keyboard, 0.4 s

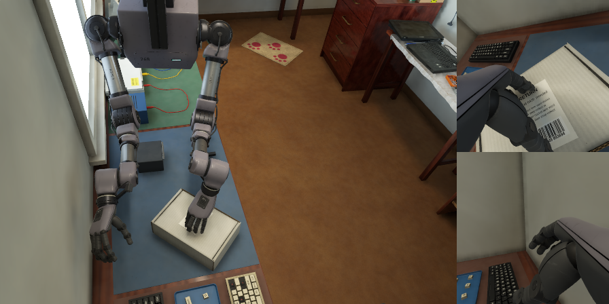R -255 996 468, 51 67 -55, -39 -39 -84, 69, tips 15 5 125, 24 89 126, 5 89 126, -15 89 121, -37 90 109. L -32 1118 674, 3 98 20, 52 -19 84, 96, tips 16 12 123, 26 -104 125, 5 -112 124, -16 -106 122, -39 -99 105. Base. Camera 1989, 5 75 66, 100 -7 0

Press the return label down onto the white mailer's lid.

L> d20 f1 w25 k2 j1 x9 middle 0 4 0
